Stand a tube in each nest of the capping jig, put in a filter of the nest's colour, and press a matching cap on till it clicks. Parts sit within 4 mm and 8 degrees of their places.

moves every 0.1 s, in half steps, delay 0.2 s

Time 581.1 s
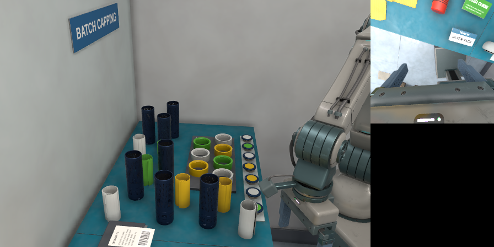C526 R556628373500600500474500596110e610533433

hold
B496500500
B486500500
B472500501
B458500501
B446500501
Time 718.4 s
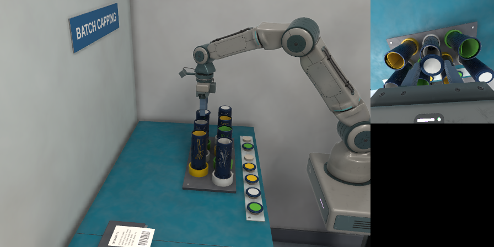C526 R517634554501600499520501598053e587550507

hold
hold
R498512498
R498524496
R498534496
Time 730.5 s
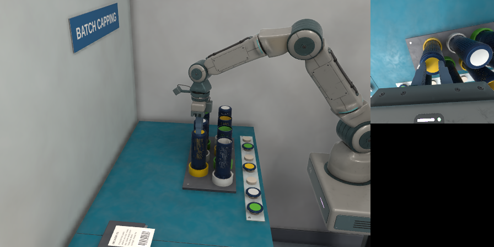C526 R512642528499600500521500598026e587549496

R500508500
R502494500
R509472495
R520454485500500500540
R543454469500500500540
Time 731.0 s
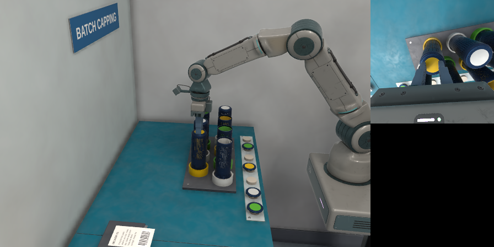C526 R512641528500600500521500598026e587549496

R563470454500500500539
R580486442
R587498435
R589508433
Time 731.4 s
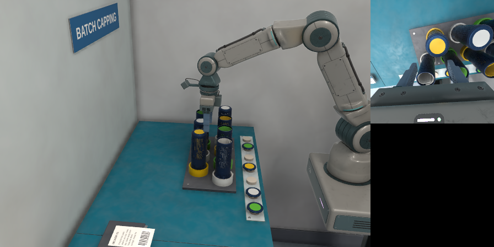C526 R522634521500600500521500598066e596542493

R589514433
R587526435
R583538438
R576558445
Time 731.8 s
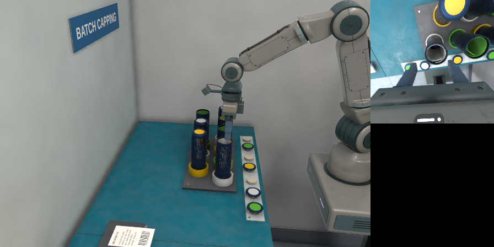C526 R539635508500600500521500598067e613534491

R567572452
R554586459
R542596467
R531602476
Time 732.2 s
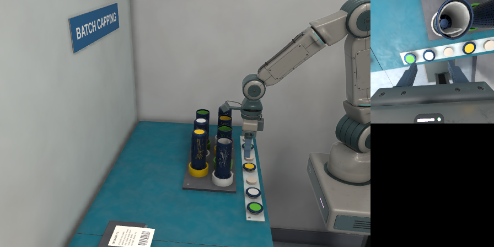C526 R553645498500600500521500598067e622532491

R522604485
R513594492
R507580495
R502554498
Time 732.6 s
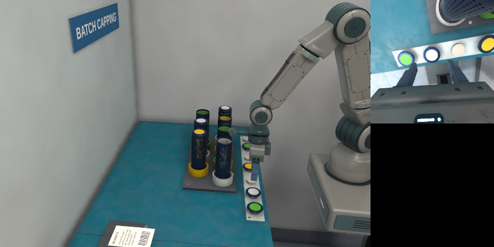C526 R560668493500600500521500598067e612535487

R502534498
R500516500
hold
hold
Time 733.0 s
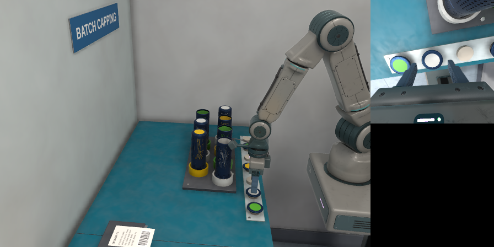C526 R561678492500600500521500598067e601540485

R500498500
hold
hold
R500512500
R500522500
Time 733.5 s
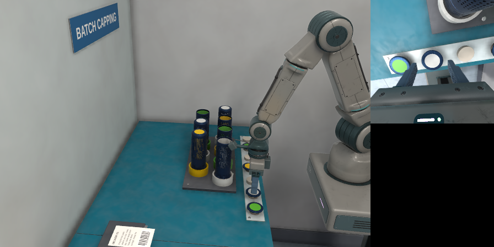C526 R561678492500600500521500598067e600541486

R498530500
R500528500
R500518500
R500508500
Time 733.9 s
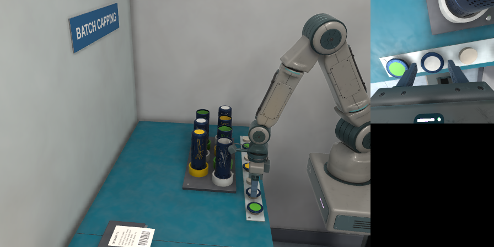C526 R561682492500600500521500598067e596543486

hold
hold
R500500500500500500482
hold
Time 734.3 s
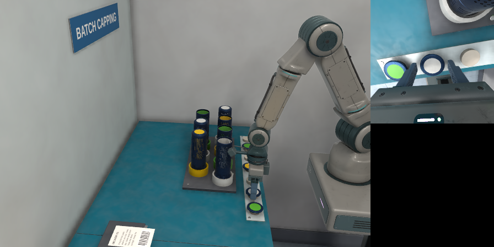C526 R560685492500600500521500598067e594544486

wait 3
R500500500500500500494
hold
hold
R500486500
R500466500
R500434502
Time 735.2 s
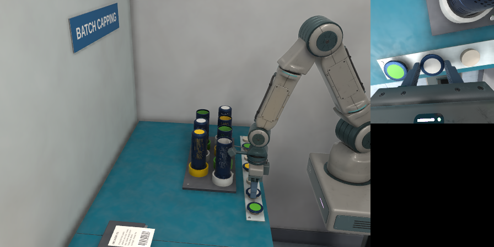C526 R560685492500600500521500598053e594544486

R497408504
R493390507
R489384509
R482382516
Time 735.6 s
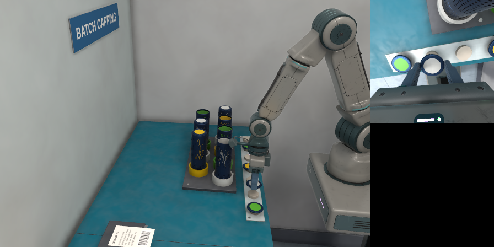C526 R560673492500600500521500598053e605538486

R473386523
R460396535
R445410543
R430430555
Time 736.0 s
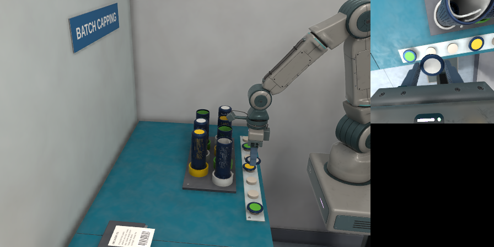C526 R557650495500600500520500598053e622532491

R423452562e448514490
R427472561
R438488550
R458504533
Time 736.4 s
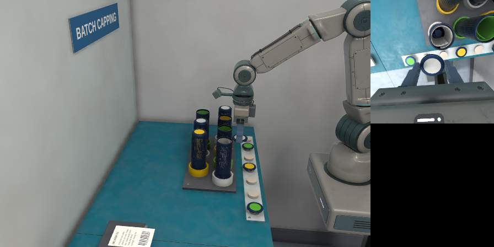C526 R544635505500600499521500598053e620532492

R476514519
R491512507
hold
hold
